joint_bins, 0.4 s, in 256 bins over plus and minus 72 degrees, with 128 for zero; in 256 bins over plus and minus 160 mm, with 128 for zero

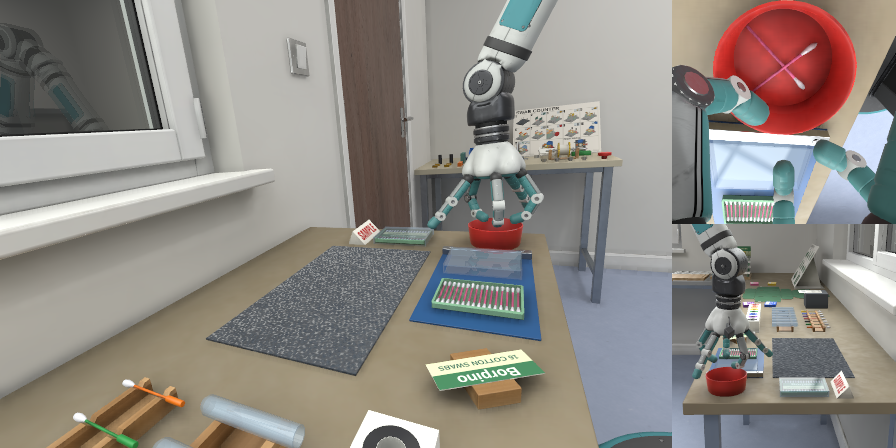R joints 4 19 132 6 34 -150, 426 -9 50, -7 6 -100, -79 61 9, 47, tips 0 -31 133, 113 -36 129, 19 26 132, -19 25 132, -112 -37 130. Torso joints 588. Base. Camera 300 669 246, 57 -78 -25, -82 -57 -11

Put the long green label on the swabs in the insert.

98 124 132 129 124 163 75 128 128 128 128 128 128 128 128 128 128 128 128 128 128 128 128 128 128 128
